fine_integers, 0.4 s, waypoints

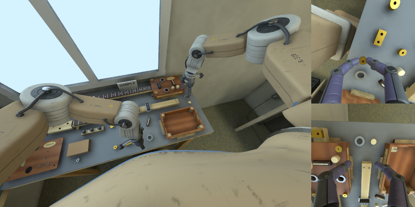R 460 -312 103, 0 0 -100, -100 1 0, 58, tips 0 -37 146, 0 37 146. L 232 39 34, 0 0 -100, 91 42 0, 13, tips 0 15 146, 0 -15 146. Base. Head -14 57. Camera 84 -20 646, 52 -13 -84, -25 -97 0
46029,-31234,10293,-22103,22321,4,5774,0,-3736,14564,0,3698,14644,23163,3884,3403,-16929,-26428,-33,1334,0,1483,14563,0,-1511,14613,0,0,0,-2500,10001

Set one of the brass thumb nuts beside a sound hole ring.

46029,-31222,10292,-22111,22327,-9,5773,0,-3755,14565,0,3733,14647,23062,3139,1632,-16952,-26471,0,4,0,512,14145,0,8,14006,-5,-11,-3,-2489,9997
